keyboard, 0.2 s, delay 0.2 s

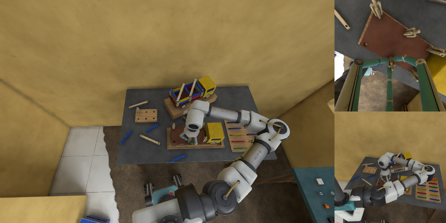R 138 895 303, 4 100 1, 100 -4 4, 19, tips 0 -14 198, 16 7 199, -16 7 199. Base. Camera 1810, 0 87 50, 100 0 0

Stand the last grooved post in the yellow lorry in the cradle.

> a1 r14 w1 z4
